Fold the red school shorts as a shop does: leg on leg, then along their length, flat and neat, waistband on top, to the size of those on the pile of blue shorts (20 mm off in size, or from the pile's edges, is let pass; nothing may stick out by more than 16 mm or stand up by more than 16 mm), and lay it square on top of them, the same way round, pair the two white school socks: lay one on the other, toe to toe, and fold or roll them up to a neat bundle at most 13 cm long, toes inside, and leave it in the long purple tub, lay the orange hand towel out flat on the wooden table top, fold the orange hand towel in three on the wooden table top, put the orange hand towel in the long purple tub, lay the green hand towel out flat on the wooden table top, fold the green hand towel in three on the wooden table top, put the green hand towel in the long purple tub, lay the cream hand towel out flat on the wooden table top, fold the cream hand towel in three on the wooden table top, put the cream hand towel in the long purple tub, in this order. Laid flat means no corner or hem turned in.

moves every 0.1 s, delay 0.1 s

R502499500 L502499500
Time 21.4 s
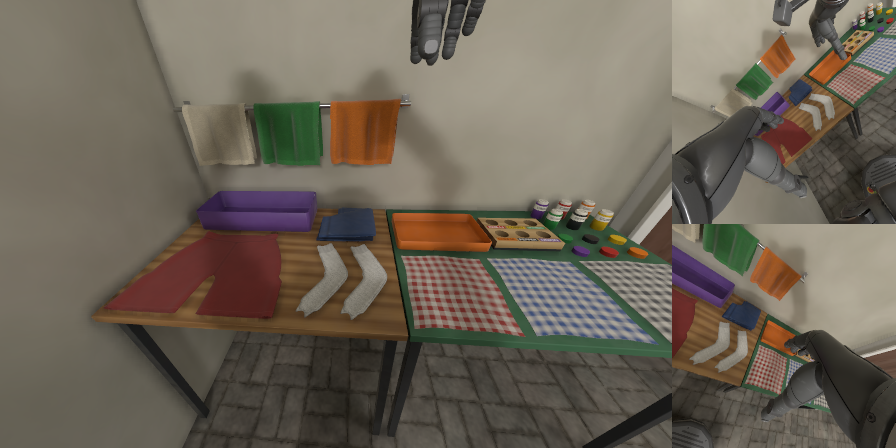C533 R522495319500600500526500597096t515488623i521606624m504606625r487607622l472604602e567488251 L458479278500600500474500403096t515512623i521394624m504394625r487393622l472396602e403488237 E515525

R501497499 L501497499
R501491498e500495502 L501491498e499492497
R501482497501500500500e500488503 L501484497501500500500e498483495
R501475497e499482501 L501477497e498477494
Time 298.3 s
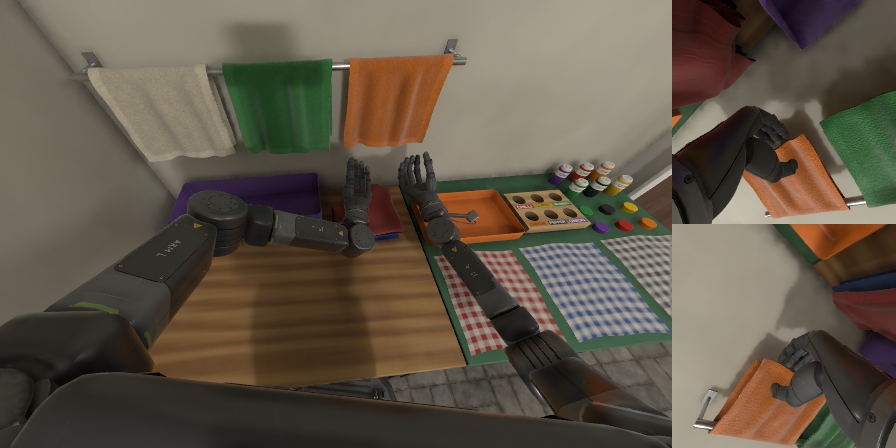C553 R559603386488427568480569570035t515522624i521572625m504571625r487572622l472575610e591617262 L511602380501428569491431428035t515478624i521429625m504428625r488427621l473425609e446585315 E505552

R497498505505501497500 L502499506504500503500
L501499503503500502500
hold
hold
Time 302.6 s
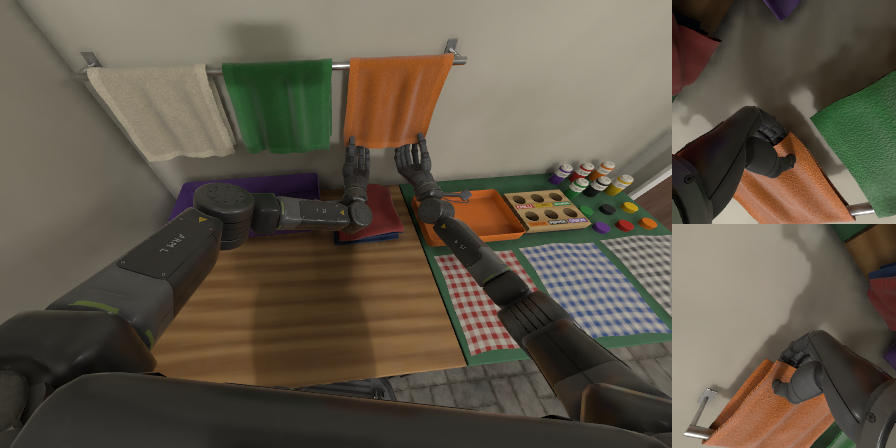C553 R558596399486424563484565575020t515528624i521562626m504565625r487563622l472570610e590610276 L511595394504423564495436424018t515469625i521435625m504437625r488437622l472435609e449581316 E505552

R499497498t500504500i500494500m500496500r500495500l500494500 L499498498t500495500i500505500m500505500r500505500l500505500
R499497497t500504500i500494499m500496500r500495500l500494500 L499497498t500495500i500505500m500505500r500505500l500505500e501496501
R499497497t500504500i500494499m500496500r500495500l501494500 Lt500495500i500505500m500505500r500505500l500505500
R499496498t500504500i500494500m500495500r500494500l501494500 L500497498t500495500i500505500m500505500r500505500l500505500
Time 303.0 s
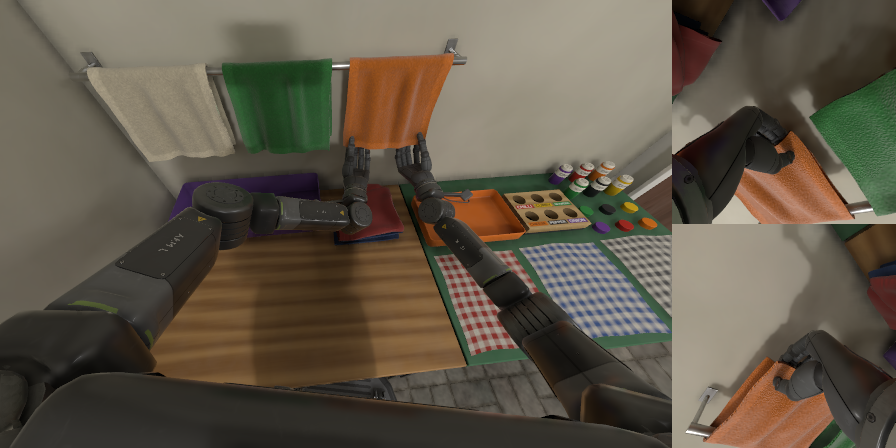C553 R558595398486424563483565575008t515534624i521554625m504560625r487556622l472562610e590610275 L511595393504423564495436423005t515463625i521442625m504444626r488443622l472442609e449580316 E505552

Rt500504500m500495500r500494500l500494500 L500498498t500495500i500505500m500506500r500505500l501505500
Rt500505500i500495499m500495500r500494500l500494500 Lt500493500i500506500m500506500r500505500l501505500
Rt500506499m500495500r500495500l500494499 Lt500492499i500507499m500506499r500505500l501505500
Rt500508499m500495500l500494499 Lt500496499i500508498r500504500l500504500
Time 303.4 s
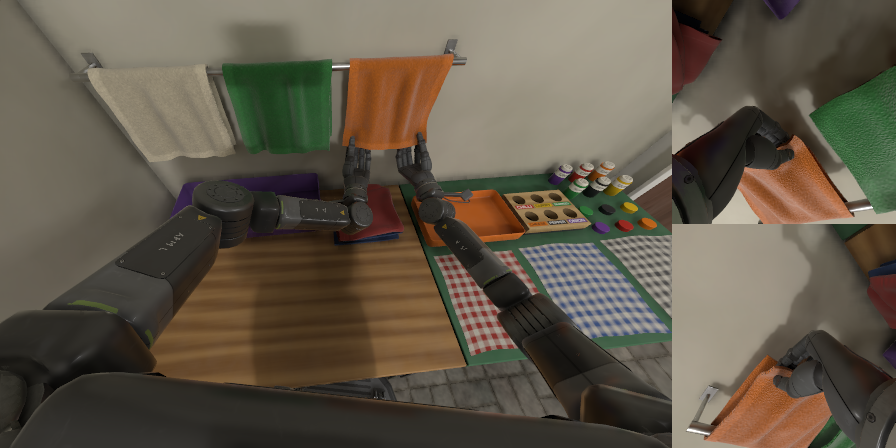C553 R558595398486424563483565574002t515535625i522551626m504554626r487549622l472555610e590610275 L511595393504423564495436424000t515462626i521445627m504448627r488450622l473448609e449580316 E505552

Rt500503499i499498499m500494499l500495500 Lt501482494i499511496m501507497
R499498498m500493499 Lt502469487i498517493m501510495
Rt501517494i498491496m501495497 Lt504458479i497522490m501512493
Rt503530488i498484494m501493496
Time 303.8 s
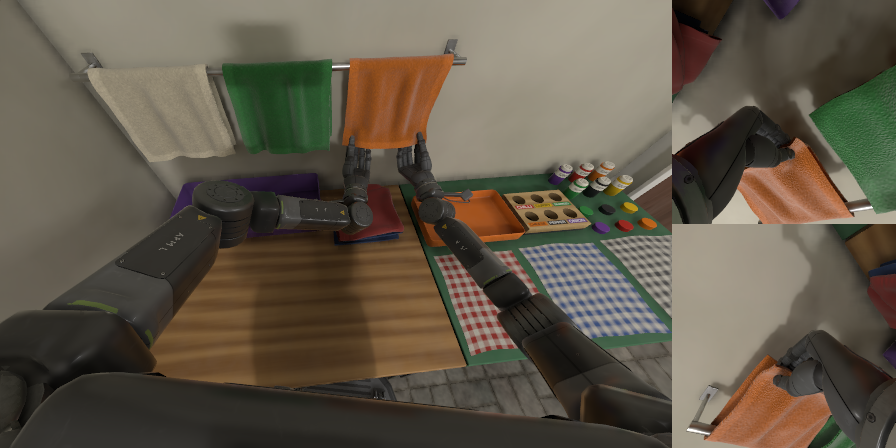C553 R558595398486424563483565575001t515535625i521552626m503550626r487547622l472549610e590610275 L511595393504423564495436423000t516461626i520447626m504450627r488453622l472451609e449580316 E505552

Rt505540480i498479490m501491493
Rm501490494
Ri499479490
hold
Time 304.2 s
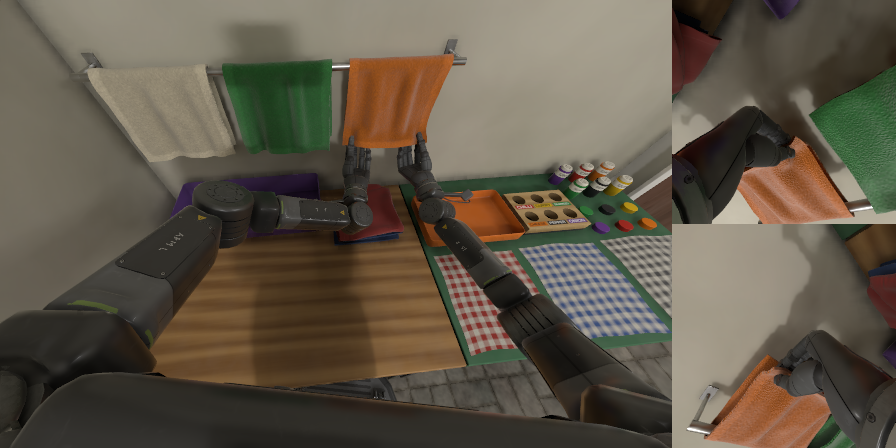C553 R558595398486424563483565575000t515537625i520551626m504552626r487547622l472549610e590610275 L511595393504423564495436423000t517461626i523447626m507450627r488453622l472451609e449580316 E505552

hold
hold
hold
R500497493 L499497492499500500500
R500496486499500500500 L500496485
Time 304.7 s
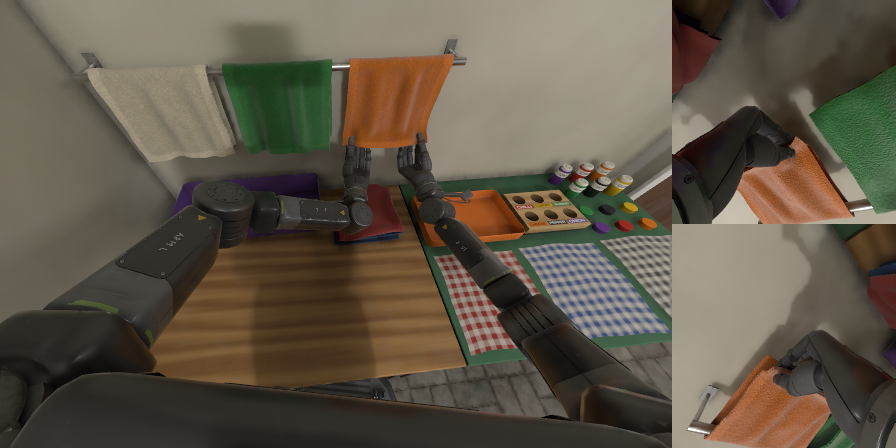C553 R558595398486424563483565575000t516537625i522551626m505552626r487547622l472549610e590610275 L511595393504423564495436424000t517461626i523447626m507450627r488453622l472451609e449580316 E505552

R501495480e490521477 L500494479499500500500
R499492478499500499500e476528474 L500493478499501500500
R499490478499501499500e453533472 L500492478498501499500
R501490477e441530474 L501491479
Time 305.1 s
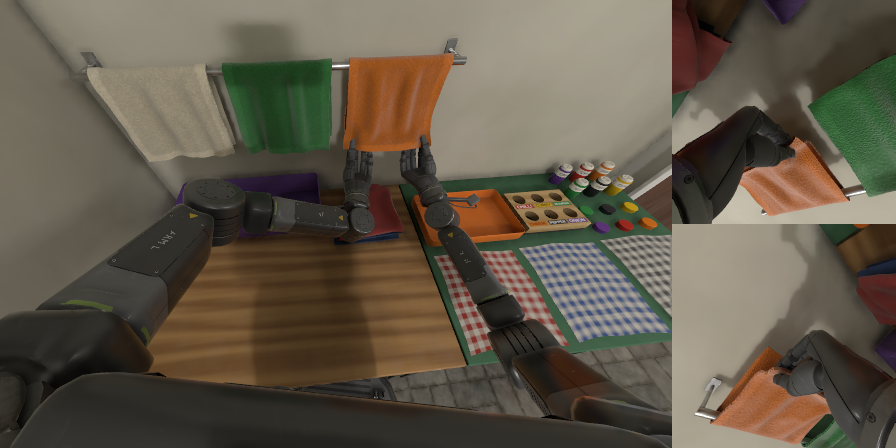C553 R558592390485425564484566573000t516537625i522551626m505552626r487547622l472549610e585618267 L512593385505425566495434425000t517461626i523447626m507450627r488453622l472451609e445579317 E505552

R503491476498501500500e445522477 L501490478498500500500
R504488475498501499500e458513481 L501489476498501501500
R505484474497502499500e469509483 L502484474497501500500
R504480473497502499500e478506485 L503480474497501500500
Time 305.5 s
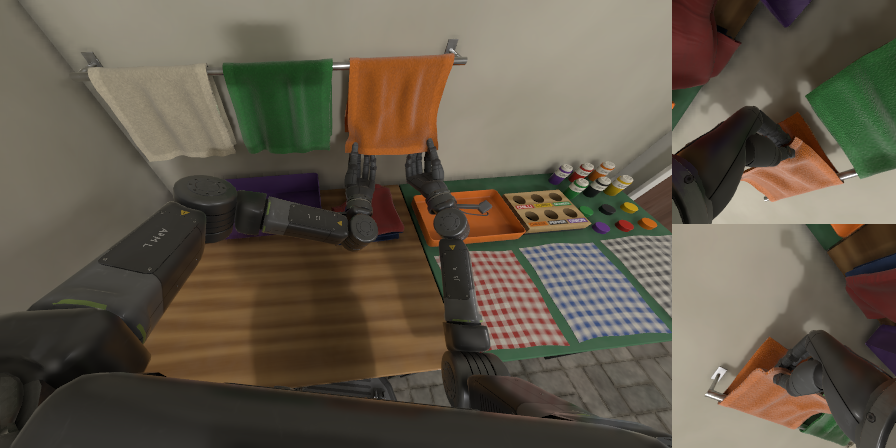C553 R559589380486427567485568571000t516537625i522551626m505553626r487547622l472549610e563628257 L513589376506427569494431428000t517461626i523447626m507450627r488453622l472451609e443578317 E505552

R504476473496502500500e484504488 L503476474497501500500
R503472473496502500500e491503491 L503471474497502500500
R503469475496502499500e499501495 L502469475496502500500
R503467477496501499500t504538481e506500500 L502467478496501501500
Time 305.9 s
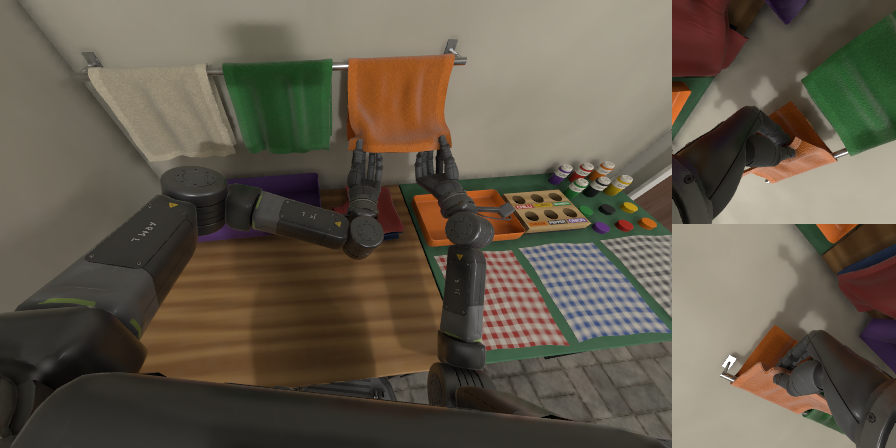C553 R561578369487432572488574567000t516537625i522551626m505553626r487547622l472549610e556630251 L515577365508432573492427432000t517460626i523447627m507450627r488453622l472451609e439572319 E505552

R504464479496501499500e507498507 L503465480495501501500
R504465482496501499500e506497513 L503465483495501500500
R503463484496501499500e514494517 L503464485495501500500
R503462486495501499500e527490521 L503464486496501500500
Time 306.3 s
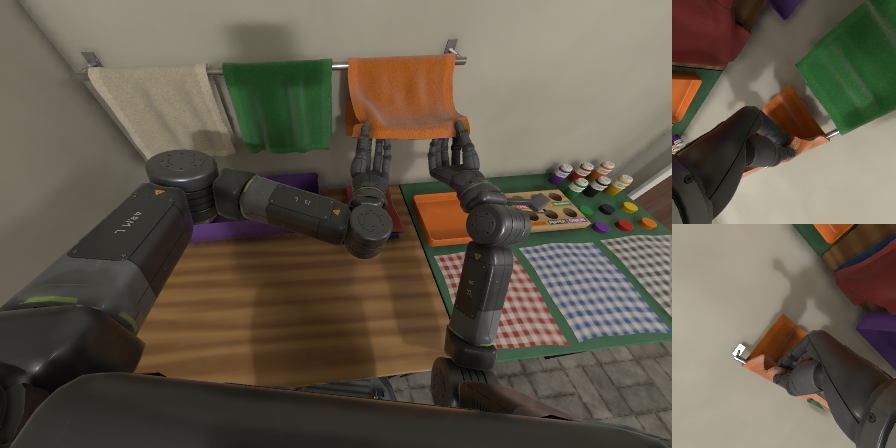C553 R563565362487436576490577563000t516537625i522551626m505553626r487547622l472549610e558629254 L516565358509437577492422437000t517460626i523447627m507449627r488453622l472451609e439567321 E505552

R503462489495501499500e536486526 L503463488496501500500
R502464492496501499500e540482528 L502464492496500501500
R502465495496500499500e541478530 L502465495496500501500
R501467497496500500500e529476531 L501467497497500500500
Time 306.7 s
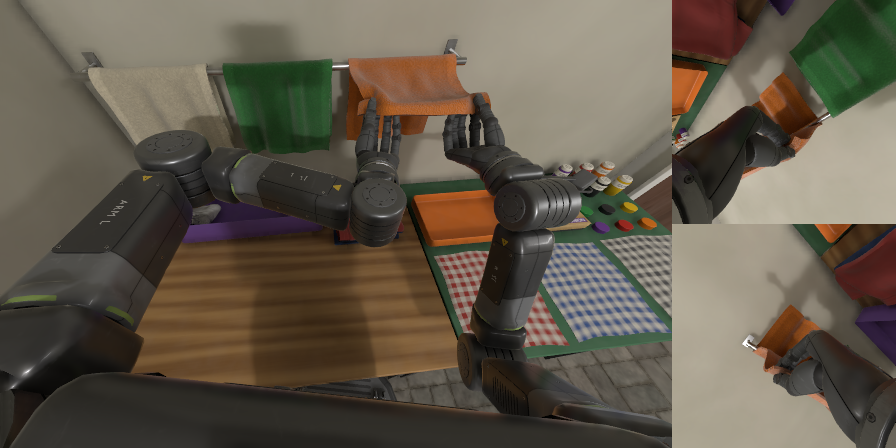C553 R564551358488442580492581558000t516537625i522551626m505553626r487547622l472549610e571624264 L517551355511442581493418443000t517460626i523447627m507449627r488452622l472451609e441559322 E505552

R501469499497500500500 L501469498497500500500
R500470500497500499500 L500471500497500500500
R500472500 L499473500498500500500
R499475500498500499500 L499476501498500500500
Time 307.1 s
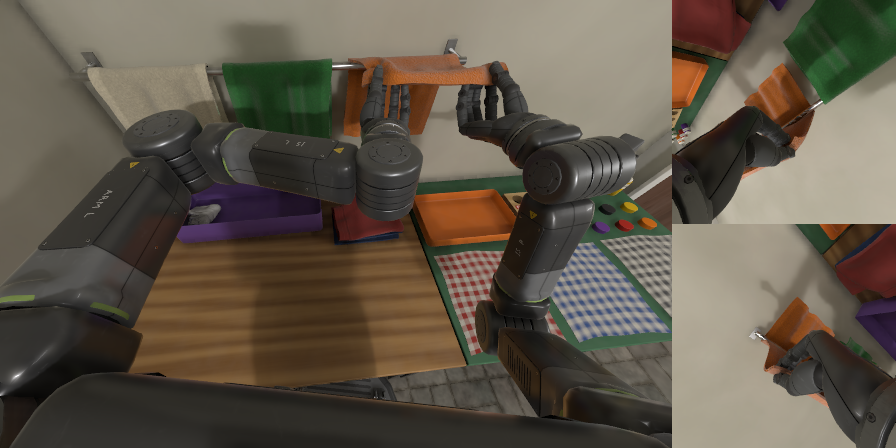C553 R565538358488446583493584553000t516537625i522552626m505553626r487547622l472549610e580612279 L518538355511446584493416447000t517460626i523446627m507449627r488452622l472451609e442551322 E505552

R499478501498500500500 L500478501498500500500
R499480501498499500500 L500481501
R499486501 L499486500499500500500
R500493500
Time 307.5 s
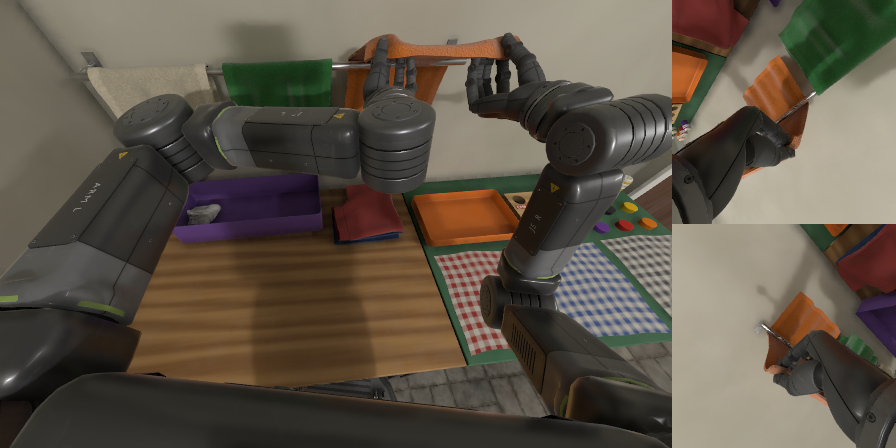C553 R565531359487448585492586551000t516538625i522552626m505553626r487547622l472549610e581606285 L518531355511448585493415449000t517460626i523446627m507449627r488452622l472451609e443547322 E505552

R499498499 L499497499
hold
hold
hold
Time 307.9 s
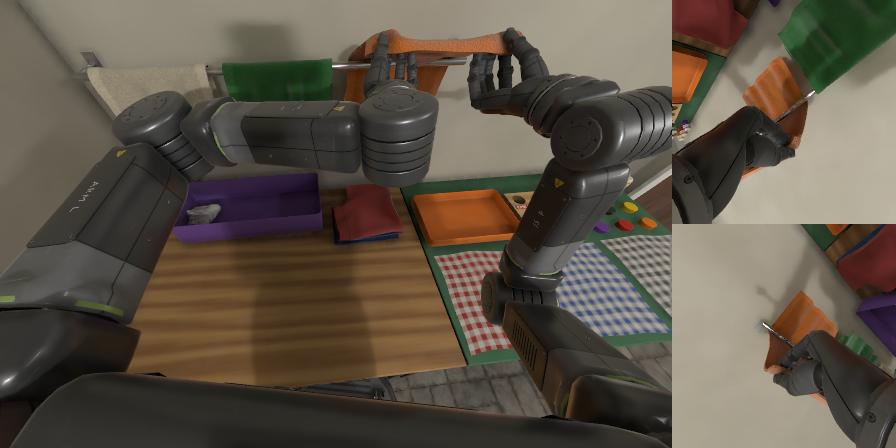C553 R565530359487448585492586551000t516538625i522552626m505553626r487547622l472549610e581605286 L518530356511449585493414449000t517460626i523446627m507449627r488452622l472451609e443546322 E505552

hold
hold
L499499498
hold
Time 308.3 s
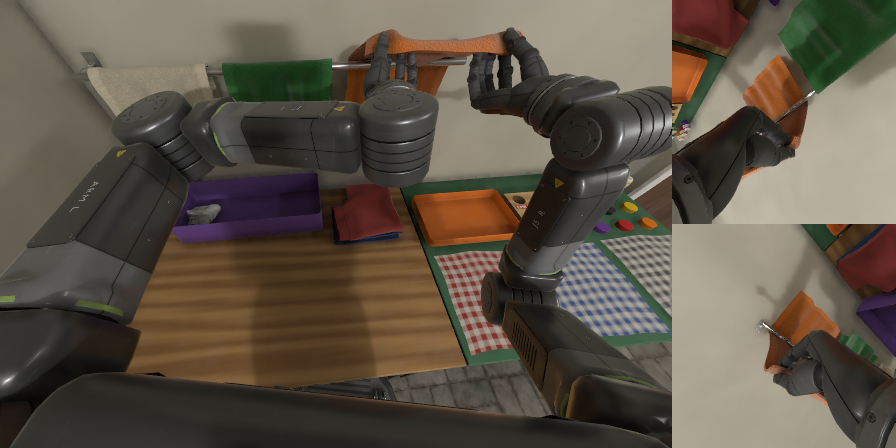C553 R565530359487448585492586551000t516538625i522552626m505553626r487547622l472549610e581605286 L518530356511449585493414449000t517460626i523446627m507449627r488452622l472451609e443546322 E505552

hold
hold
hold
B496500502
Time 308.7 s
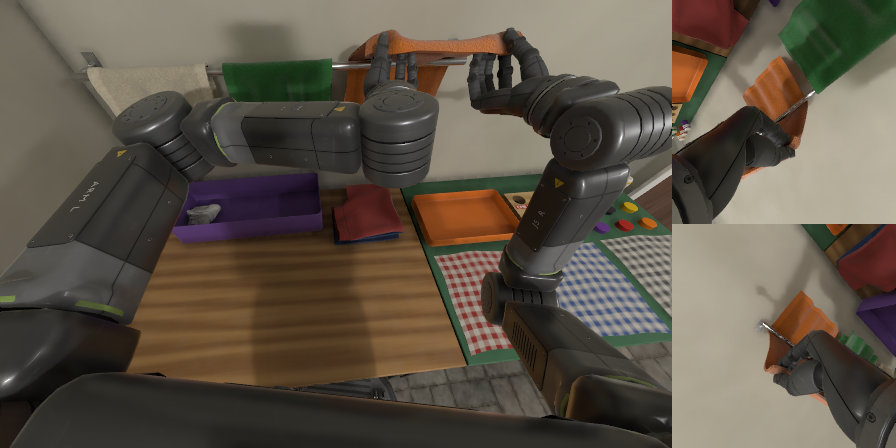C553 R565530359487448585492586551000t516538625i522552626m505553626r487547622l472549610e581605286 L518530355511449585493414449000t517460626i523446627m507449627r488452622l472451609e443546322 E505552

B486499506
B473497512
B460496518
B449495523
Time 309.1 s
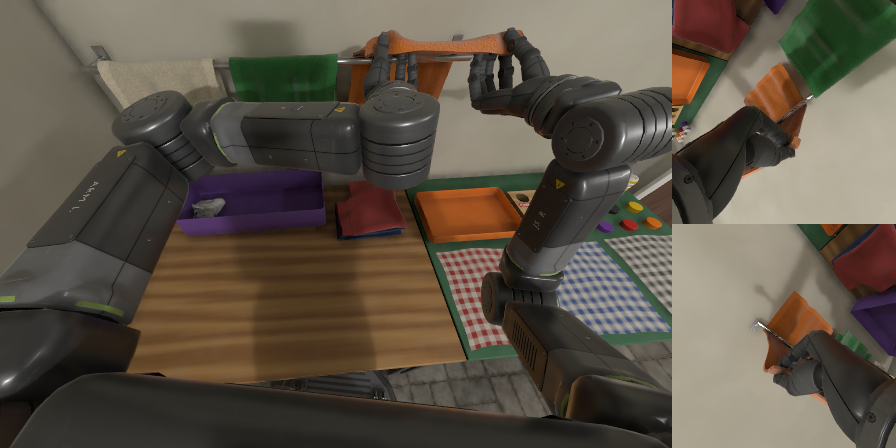C553 R565530358487449585492586551000t516538625i522552626m505553626r487547622l472549610e582605285 L518530354511449585493414449000t517460626i523446627m507449627r488452622l472451609e444546322 E505552

B441494526
B438493528
B439493528
B442493527
